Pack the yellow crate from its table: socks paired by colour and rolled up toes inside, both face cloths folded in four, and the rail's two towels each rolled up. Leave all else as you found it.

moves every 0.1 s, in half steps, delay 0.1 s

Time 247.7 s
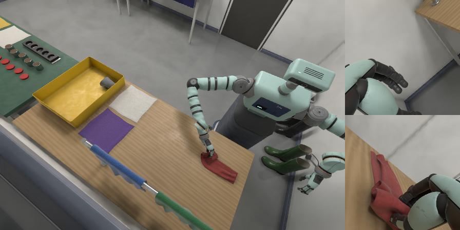C558 R584751332512594468539466414006t513532603i517550605m504551604e554697433 L694715283500600500546500589041t513487604i518434605m503434605e779666318

R506482492534490517500t501505499
R510482491532490518500t500503499i500498499m500499500
R511484488532490518500t500502500i500499500
R511486488534490517500t500502500
R511486488534490517500t500501500i500499500
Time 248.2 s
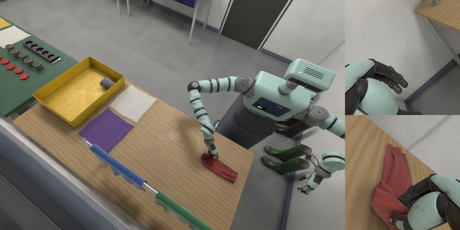C558 R586748331497600500549501413008t513531604i518550605m504551605e554692417 L694715283500600500546500589041t513487604i518434605m503434605e779666318

R511488487532490518500
R511490487532490518500
R511492488532490518500i500499500
R511494488532490518500t500501500
R511496488529490521500
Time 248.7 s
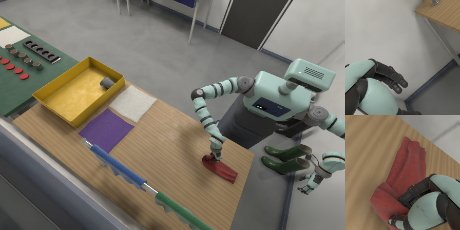C558 R588746328479593529554536424008t513530605i518551605m504551605e559688398 L694715283500600500546500589041t513487604i518434605m503434605e779666318

R514498490528490525500
R514500490528490525500
R513500488526490526500
R513500488526490526500
R513500488526490526500
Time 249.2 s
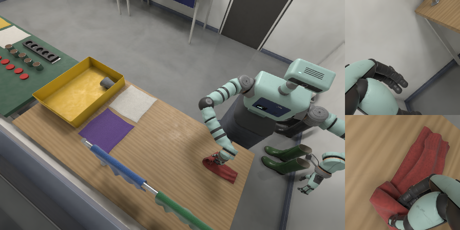C558 R590746325456575549548566442008t513530605i518550605m504551605e571684380 L694715283500600500546500589041t513487604i518434605m503434605e779666318

R513500488526490526500
R513500488525490524500
R515500487525490524500
R515500487526490526500
R514502490525490524500
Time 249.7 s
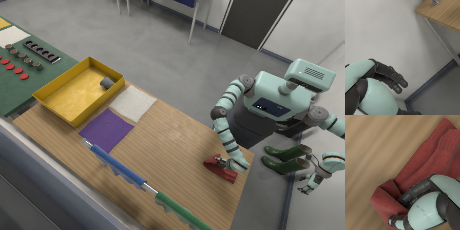C558 R593746321436548559534588466008t513530605i518550605m504551605e588684365 L694715283500600500546500589041t513487604i518434605m503434605e779666318

R510502491522492521500
R509500493517492516500
R507498496512494511500
hold
R501498504501498502500
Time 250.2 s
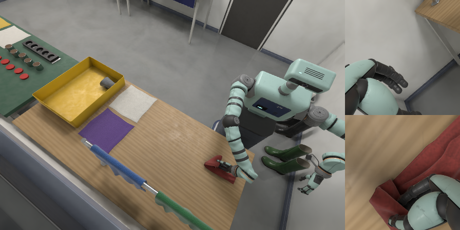C558 R596746318426527562521596484008t513530605i518550605m504551605e600687359 L695715283499600501546500589041t513487604i518434605m503434605e779666318

hold
hold
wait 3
R497498505
hold
hold
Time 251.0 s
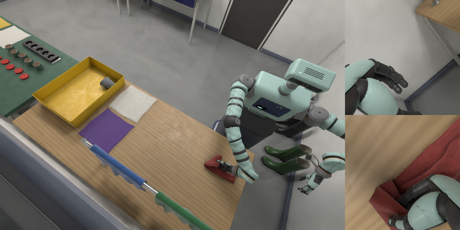C558 R595746319425526561521596484008t513530605i518550605m504551605e600687359 L695715283499600501546500589041t513487604i518434605m503434605e779666318

hold
R504498499497502497500
R509500493492502492500
R510504491488500487500
R507504490485500485500
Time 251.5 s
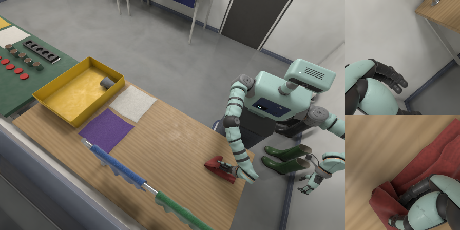C558 R597748317427534560526594479008t513530605i518550605m504551605e599687359 L695715283499600501546500589041t513487604i518434605m503434605e779666318

R506504492485500483500
R507502494484500482500
R503500497487500483500t500500499i500500499
R502496499490500486500t500498500i500501500m500501501
R501494502490500488500t500495500i500504500m500504500
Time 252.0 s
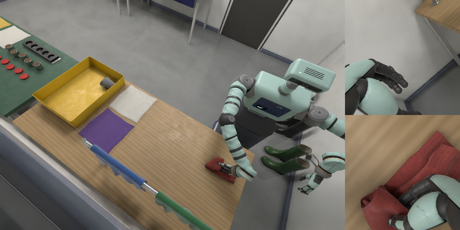C558 R599749314434551555540586468009t513529604i518551605m504551605e593687362 L694715283499600501546500589041t513487604i518434605m503434605e779666318

R499494504491500490500t500496500i500503500m500502500
R499494504491500490500t500493500i500505500m500505500
R499494502491500490500t500498500i500502500m500502500
R501494502493500490500t500494500i500505500m500506500
R501492502493500490500t500498500i500502500m500502500
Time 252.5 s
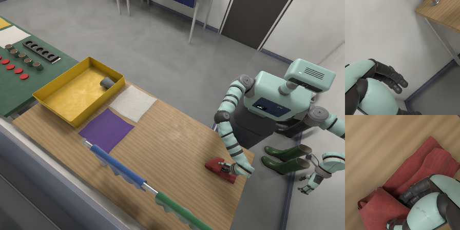C558 R599749314439562550548579461021t513523605i518556605m504556605e587687366 L695715283499600501546500589041t513487604i518434605m503434605e779666318

R502490501491500490500t500494500i500506500m500506500
R506488498490500488500t500498500i500502500m500502500
R509488495490500488500t500495500i500505500m500505500
R510486493490502488500t500498500i500502500m500501500
R512486492490502488500t500495500i500505500m500505500
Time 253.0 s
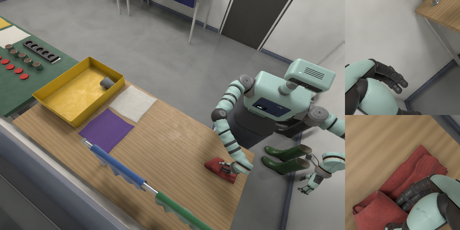C558 R601746312446572544556570454033t512517605i518562605m504562605e583686368 L695715283499600501546500589041t513487604i518434605m503434605e779666318

R512484492490500488500t500498500i500502500m500502500
R507484496488500489500t500494500i500505500m500505500
R502482501488500487500t500498500i500501500m500501500
R497482505484500482500t500494500i500505500m500505500
R495482505481500478500t500498500i500502500m500502500
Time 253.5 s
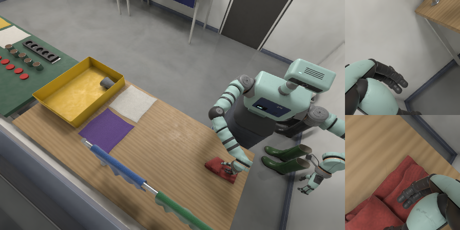C558 R604743310457583535564556447042t512512605i518566605m504566605e578686373 L695715283499600501546500589041t513487604i518434605m503434605e779666318

R494482508481500476500t500494500i500506500m500506500
R492482508481500476500t500498500i500502500m500502500
R490482509481500476500t501494500i500506500m500506500
R489480512483500476500t501497500i500502500m500502500
R487480514483500478500t500494500i500506500m500506500
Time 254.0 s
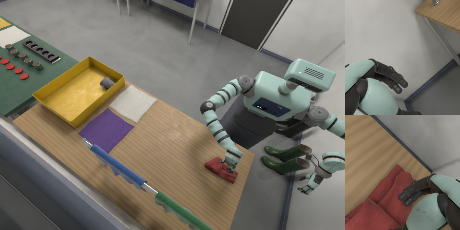C558 R602739311475594521573533440053t513506605i518572605m503572605e570689381 L694715283499600501546500589041t513487604i518434605m503434605e779666318

R485480515481500478500t500497500i500502500m500503500
R485482515482500480500t500494500i500506500m500506500
R485484515484500482500t500497500i500503500m500503500
R487486512487500485500t500496500i500504500m500504500
R489490512492500488500
